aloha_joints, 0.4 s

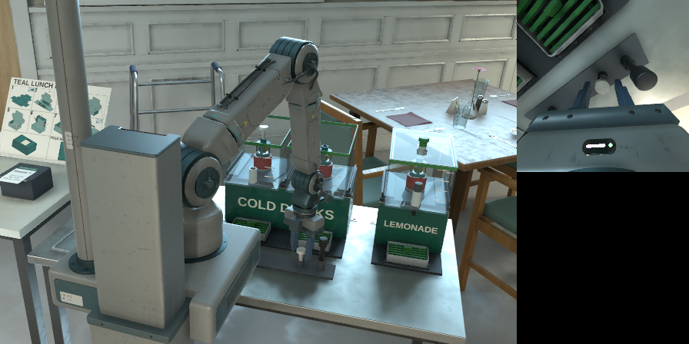R joints 23 56 0 114 2 9 2, 456 -169 763, 0 0 -100, -47 -88 -1, 43. Torso joints 598. Base. Camera -857 -427 1620, 87 26 -42, 30 -95 3
[0.404, 0.985, -0.002, 1.998, 0.043, 0.159, 0.038, 0.39, 0.598, 0.000, 0.000, 0.000]

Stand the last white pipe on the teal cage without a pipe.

[0.402, 0.986, -0.002, 1.998, 0.043, 0.158, 0.038, 0.03, 0.598, 0.000, 0.000, 0.000]
